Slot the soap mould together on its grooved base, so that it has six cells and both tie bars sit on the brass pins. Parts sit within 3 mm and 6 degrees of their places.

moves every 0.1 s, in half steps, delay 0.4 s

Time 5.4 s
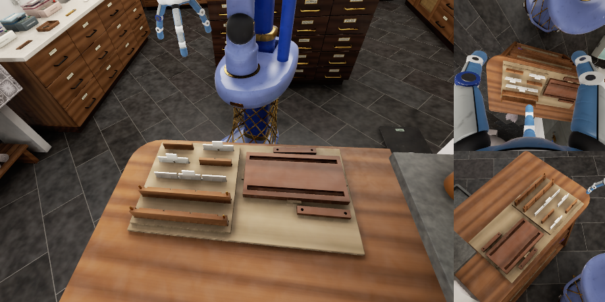C551 R462568412501600500592499460142t500418647i571541647m429541647e501507483

hold
B503501505
B509504519
B517508537
B524512552
B527514560
B528514561
B526512557
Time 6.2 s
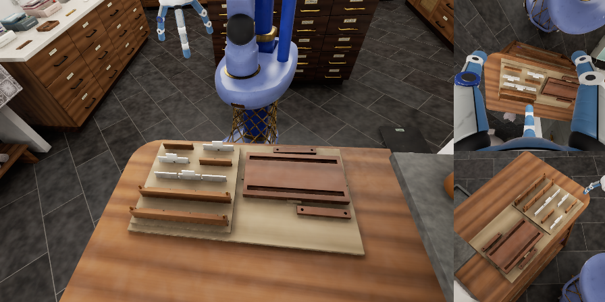C551 R464568408501600500593499464142t500418647i571541647m429541647e502507481

B521510545
B513506529
hold
hold
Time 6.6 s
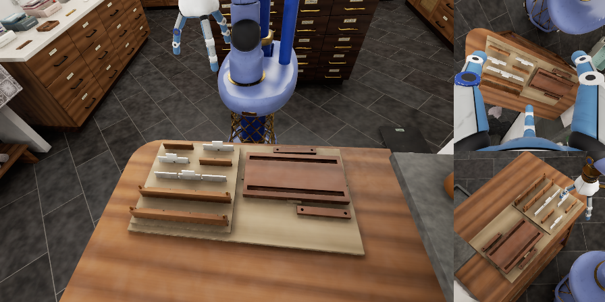C551 R481568388501600500598499480142t500418647i571541647m429541647e504507467

hold
hold
R500496500
R500486502e500486500
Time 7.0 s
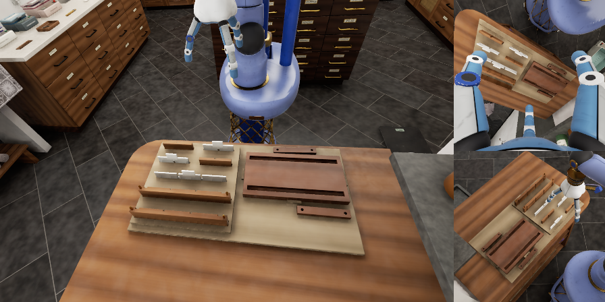C551 R488568382501600500599499487142t500418647i571541647m429541647e507507460

R500470500e500468500
R500454500e500456500
R500448500e500456498
R500450500e500458498
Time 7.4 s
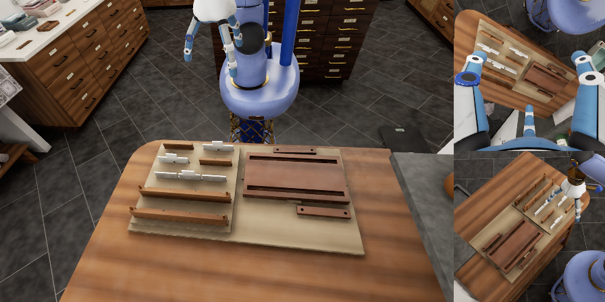C551 R488568382501600500599499487142t500418647i571541647m429541647e507507461

R500456500e500458498
R500466500e500458500
R500482500e500470500
hold
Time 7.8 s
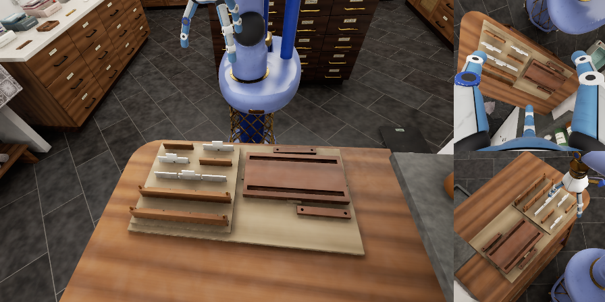C551 R488558382501600500599499487142t500418647i571541647m429541647e507499461

hold
hold
hold
R500490500t500502500i499499500m501499500
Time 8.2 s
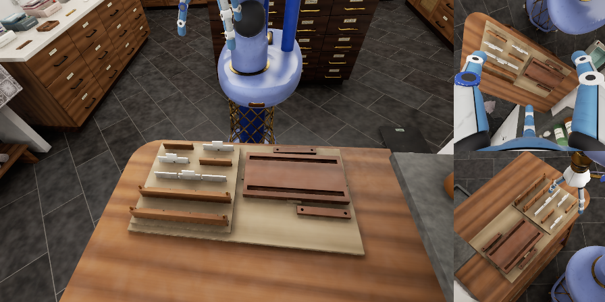C551 R488552382501600500599499487142t500418647i571541647m429541647e507491461

R500480500t500507500i494497500m506497500
R500472500t500512500i490494500m510494500
R500472500t500511500i490495500m510495500
R496484496500504500500t500509500i491495500m509495500
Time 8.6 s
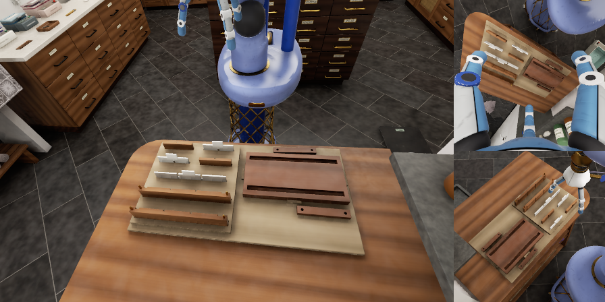C551 R488552382501600500599499487142t500418647i571541647m429541647e507491461

R493500488500510500500t500506500i491495500m509495500
R485520475500520500500t500505500i491494500m509494500
R478540463500530500500t500505500i491495500m509495500
R473560454500536500500t500506500i491495500m509495500
